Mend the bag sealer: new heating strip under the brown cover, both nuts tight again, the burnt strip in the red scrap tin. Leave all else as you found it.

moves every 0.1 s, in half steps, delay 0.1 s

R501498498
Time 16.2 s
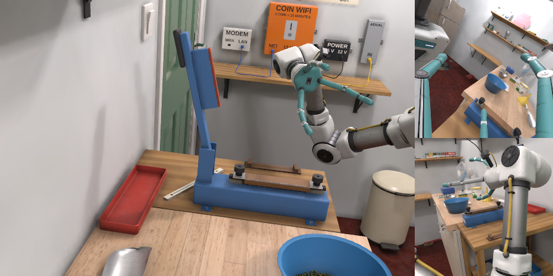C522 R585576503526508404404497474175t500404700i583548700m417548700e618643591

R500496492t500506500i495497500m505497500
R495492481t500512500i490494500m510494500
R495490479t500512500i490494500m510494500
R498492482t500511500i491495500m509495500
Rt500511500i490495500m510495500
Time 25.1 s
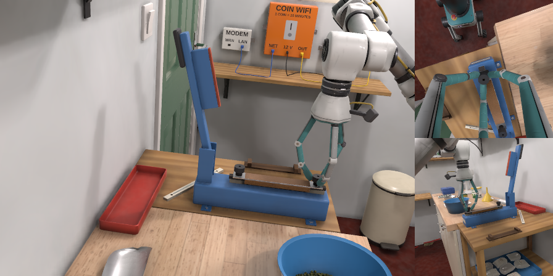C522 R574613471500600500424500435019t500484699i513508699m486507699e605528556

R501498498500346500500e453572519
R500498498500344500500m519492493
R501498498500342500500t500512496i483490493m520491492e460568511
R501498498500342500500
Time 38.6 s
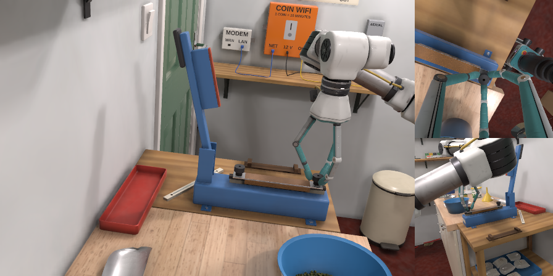C522 R574612471500600500599500486019t500484699i514507699m486508699e588556559

R501496496500340500500e499504504
R501496498500340500500e501500506
R501498498500340500500e496512501
R503498497500340500500e490528500
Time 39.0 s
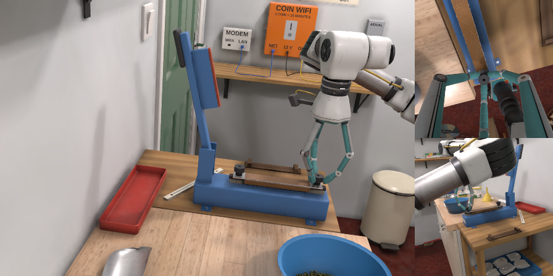C522 R574612471500600500574500568019t500484699i514507699m486508699e588556559

R503498497500366500500
R501498498500414500500
R501496498500458500500i491496497m510495497
hold
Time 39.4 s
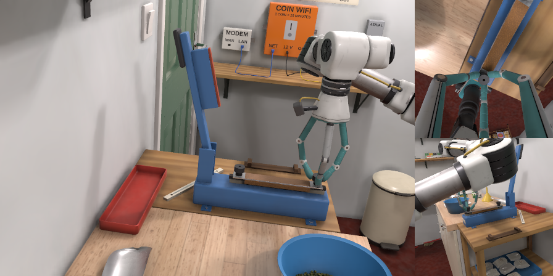C522 R574612471500600500515500599019t500484699i514507699m486508699e586560559

hold
hold
R501498498500502500500t500505499i493496498m508496498
R501498498500512500500t500502499i498499499m503499499
R501498498500554500500t500499500i501500500m499500500e510478508
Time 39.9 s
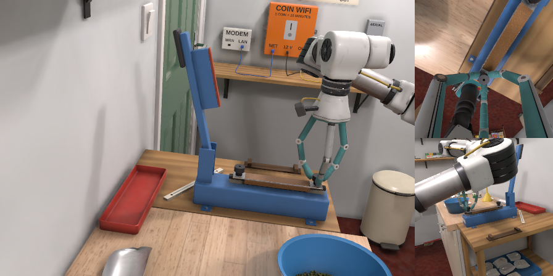C522 R574612471500600500512500599019t500484699i514508699m486509700e586561558

R501498498500600500500t500499500i501501500m499501500
R501498498500634500500t500498500i501501500m498500500e523448511
R503498497500650500500t500498500i501502500m498500500
R501498498500656500500e528440508
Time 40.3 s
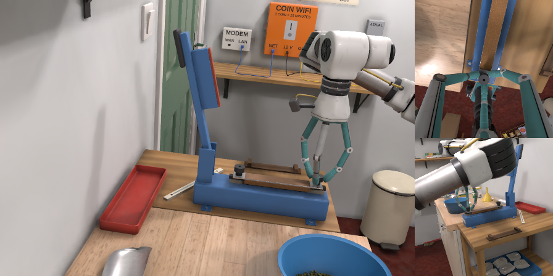C522 R574612471500600500552500586023t500482699i516508699m484510700e588556559

R501498498500658500500i501501500m498501500
R501496498500658502500t500499500e535434500
R501498498500658500500i501501500
R501498498500658500500e539432493
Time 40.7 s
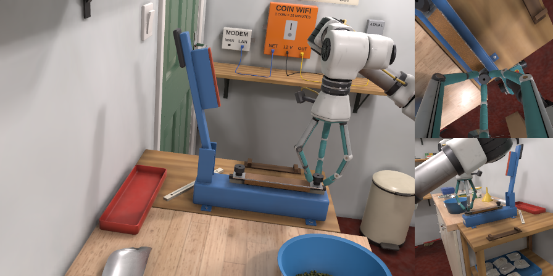C522 R574612471500600500599500516027t500481699i517510699m482510700e593546560

R501498498500658500500
R501498498500658500500t500499500e543432484
R501498498500658500500e547432481
R501498498500658500500
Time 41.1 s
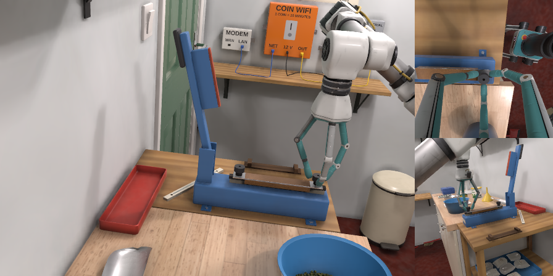C522 R574612471500600500575500434028t500480699i518510699m482511700e600535558

R501498498500658500500e551434472
R501498498500658500500e540450476
R501498498500658500500e524472486
R501498498500658500500e507492496
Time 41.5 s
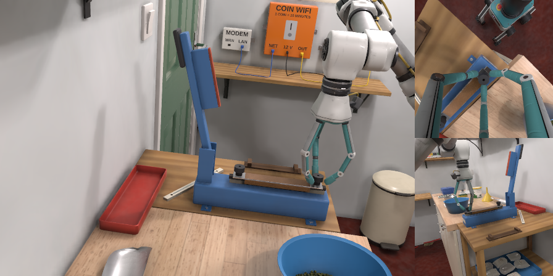C522 R574612471500600500497500400029t500479699i518510699m482511700e608524554

R500498498500658500500e503496497
R500498498500658500500e501498498
R501498498500658500500e498502500
R501498498500658500500e495506503
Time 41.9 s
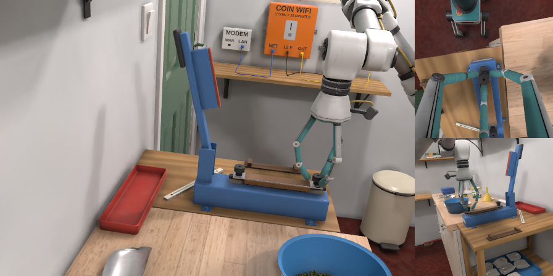C522 R574612471500600500415500448029t500479699i518510699m482511700e610522553

R501498498500658500500e493508506
R501498498500658500500e500500500
R503498497500658500500t500501501i498499501m503498500e502498500
R501498498500658500500t500504501i496498501m505497500e500500500
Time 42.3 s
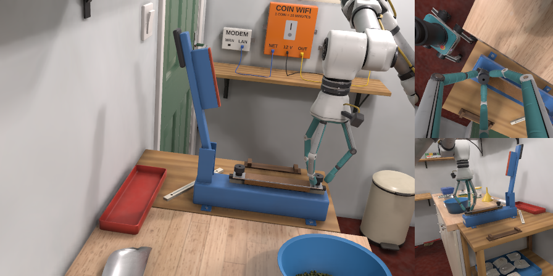C522 R574612471500600500402500522029t500479699i518510699m482511700e609522553

R501498498500652500500t500504500i496497500m505497500
R501498498500614500500t500506500i495497500m501499500
R501498498502560500500t500504499i495497498m505497498
R503498497500480500500t500507497i489496496m510494496
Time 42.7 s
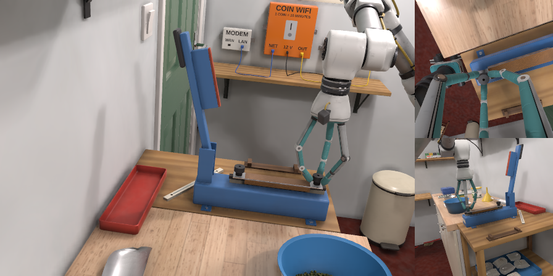C522 R574612471500600500449500586021t500483700i515507700m485509700e611520552

R501500498500414500500t500508496i485494494m513491494
R501498498500370500500e447564535
R502498500500350500500t500507498m514493495
R502496500500344500500t500505498i490495496m512495496e447572529
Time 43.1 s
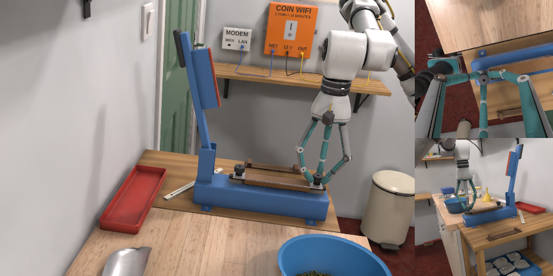C522 R574612471500600500420500561019t500484698i513508699m485507699e605527556

R502498500500342500500t500505499m512496497
R501498498500340500500t500506498i489495496m512495496e453572519
R501498498500340500500
R501498498500340500500e465558510
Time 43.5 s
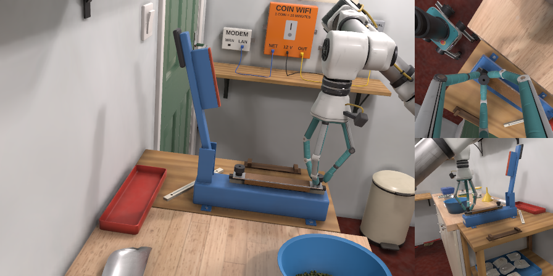C522 R574612471500600500401500488019t500484699i514508699m486508699e599536559

R500498498500340500500i488495496m513495496
R500496498500340500500t500506499i490496497m511496497e468558505
R500498498500340500500i489496496m512496496
R500498498500340500500t500508498i487495495m514495495e470562503
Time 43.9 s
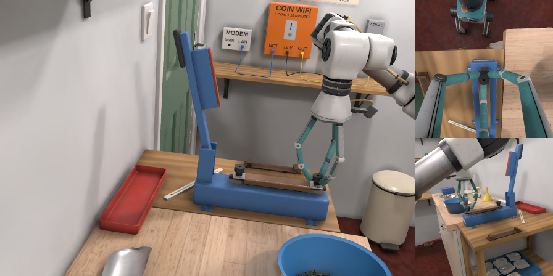C522 R574612471500600500447500415019t500484699i514508699m486508699e593546560

R501498498500340500500t500509497i485494495m515494495
R501498496500340500500m516494494e476552495
R501498496500340500500e489524498
R501496496500340500500e496510501
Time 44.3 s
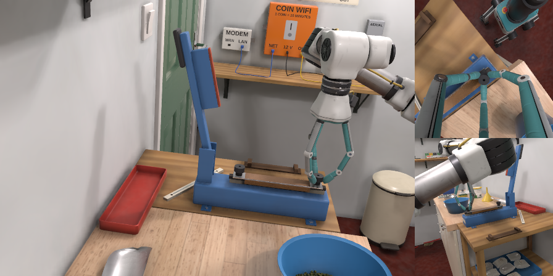C522 R574612471500600500532500405019t500485699i514508699m486508699e589555560

R501498496500340500500i485493494e500500502
R501498496500340500500e496510501
R503496495500340502500e501500504
R503498495500340500500e498506500
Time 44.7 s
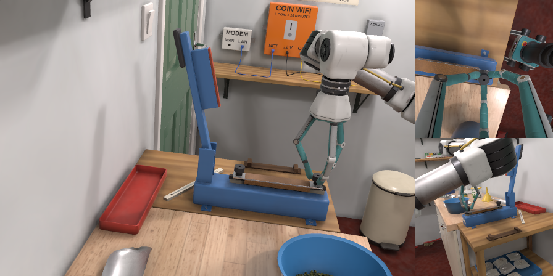C522 R574612471500600500597500476018t500485699i514508699m486508699e588556559

R503498495500340500500e501500504
R503498497500340500500i484494495e497512503
R503498497500340500500e499506504
R503498497500340500500e495516503
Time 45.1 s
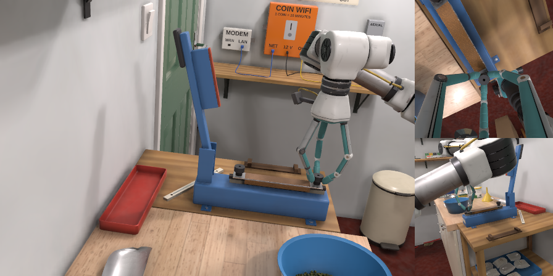C522 R574612471500600500586500551018t500485699i514508699m486508699e588556559

R503498497500348500500
R503498497500390500500
R501498498500436500500
R501498498500474500500
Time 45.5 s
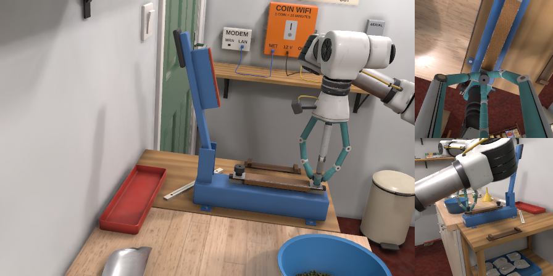C522 R574612471500600500522500598018t500485699i514508700m486508699e587560559

hold
hold
hold
R504498499500504500500t500504499i492497497m508497498
R504498499500514500500t500501500i500500501m501500500
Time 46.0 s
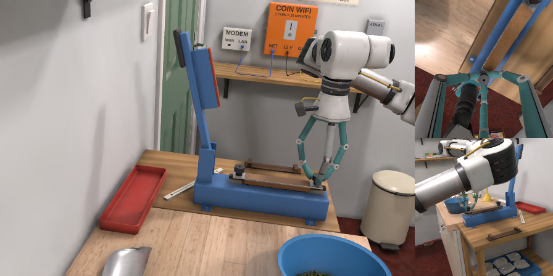C522 R574612471500600500511500599018t500485699i513508699m486508699e586561558

R504498499500554500500t500499500i501501500m499500500e511478510
R501498498500598500500t500498500i501501500m499501500
R501498498500634500500t500498500i501502500m498501500e522450507
R501498498500650500500t500498500i501501500m498501500e527444508
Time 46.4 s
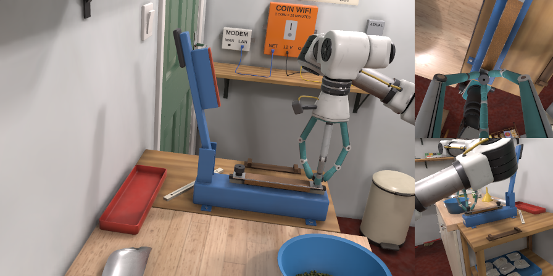C522 R574612471500600500542500591023t500482699i516509700m485510700e588556559

R501498498500656500500
R501498498500658500500e531436501
R501498498500658500500i501501499m499500500
R500498498500658500500t500499500e536434496
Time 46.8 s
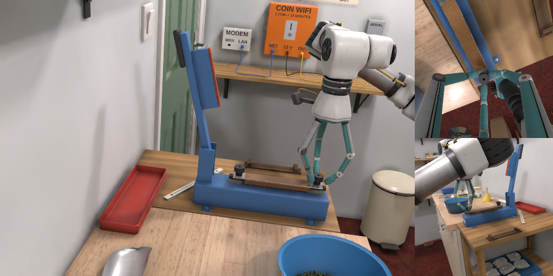C522 R574612471500600500593500537026t500481699i517510700m483510700e592549560

R501496498500658500500
R501498498500658500500e542430488
R501498498500658500500
R500498498500658500500e547432483
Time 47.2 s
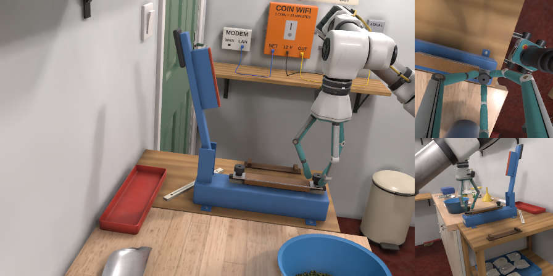C522 R574612471500600500588500452028t500480699i518511699m482510700e598538559

R501498498500658500500
R501498498500658500500t500499501e553432471
R501498498500658500500e540450476
R501496498500658500500e523470484
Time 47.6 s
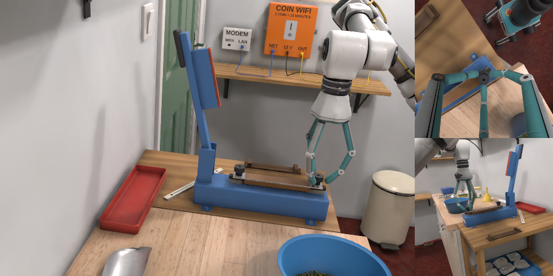C522 R574612471500600500508500400028t500479700i518511699m482510700e608524554

R501498498500658500500e505492495
R500498498500658500500e503496497
R501498498500658500500e501498498
R501498498500658500500e500500500
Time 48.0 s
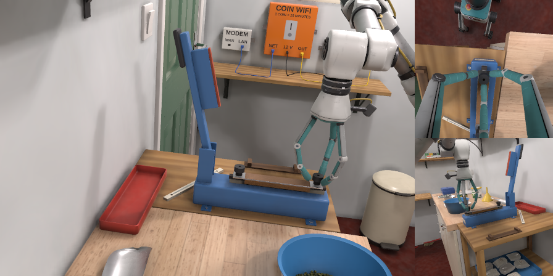C522 R574612471500600500429500430029t500479700i518511699m482510700e610522553

R501498498500660500500e495506503
R501498498500660500500e493508504
R501498498500658500500e500500500
R501498498500658500500t500504500i498499501m503498500e502498500
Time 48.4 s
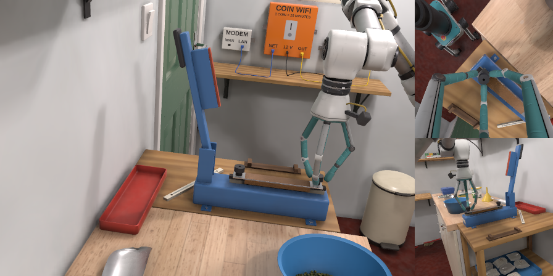C522 R574612471500600500401500511029t500479700i518511699m482510700e609522553

R503498497500658500500t500506500i497498501m505497500e500500500
R501500498500652500500t500506500i496497500
R501500498500612500500t500502499i498499499m502499499
R501498498500560500500t500506497i493497497m506496497
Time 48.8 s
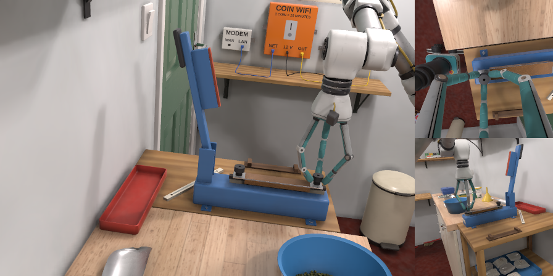C522 R574612471500600500435500576022t500483700i516509700m485509700e610521553

R501498498500482500500t500510496i488495495m511492495
R501498498500414500500t500508498i489495497m509492497
R501498498500370500500t500507498m508492497e448564533
R501498498500350500500i491494497m510493496
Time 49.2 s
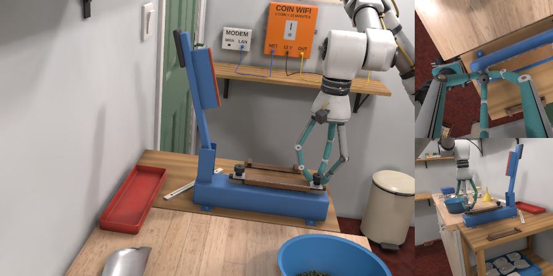C522 R574612471500600500442500581019t500485699i514509699m486508699e609522553

R502498500500344500500i492494497m511494496e447572527
R502498500500340500500
R501498498500340500500
R501498498500340500500e456570514
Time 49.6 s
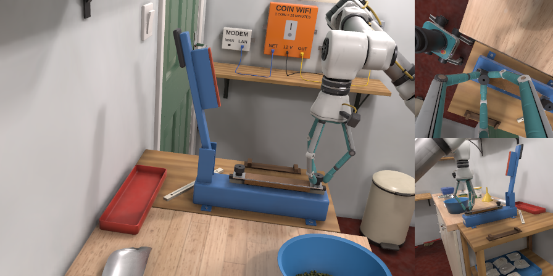C522 R574612471500600500401500510019t500485699i514509699m486508699e601533558

R500498498500340500500e468556512
R501498498500340500500
R501498498500340500500e468558505
R500498498500340500500
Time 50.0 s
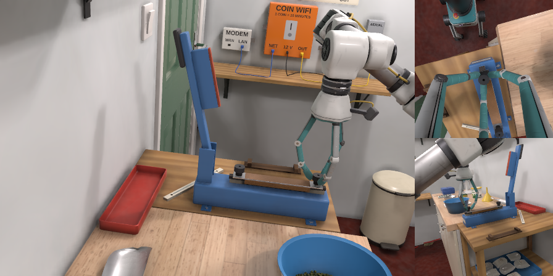C522 R574612471500600500429500429019t500484699i514509699m486508699e595543560

R501498498500340500500
R501498498500342500500m510495497e469568497
R500498498500342500500e477552497
R501498498500340500500i491495497m511494496e490524500
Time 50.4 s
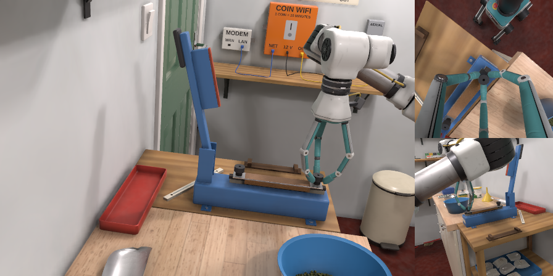C522 R574612471500600500521500402019t500484699i514509699m486508699e589555560

R501498496500340500500m510495496e496510499
R501498496500340500500e503494503
R501498496500340500500e500500502
R501498496500340500500e500500502
